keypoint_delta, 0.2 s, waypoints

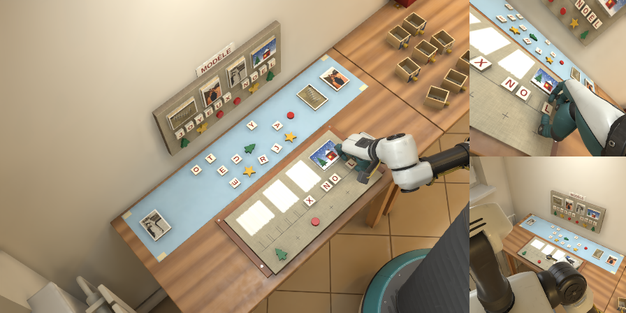R 212 1280 648, 0 100 0, -68 0 73, 16, tips 17 25 107, 18 69 108, 6 44 65, -10 41 58, -22 42 51. Base. Camera 1298, -7 88 47, 100 8 0

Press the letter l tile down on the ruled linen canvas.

R499499500505500496499500503t500500500i500501500m500500506r500500504l501497506 B500500500
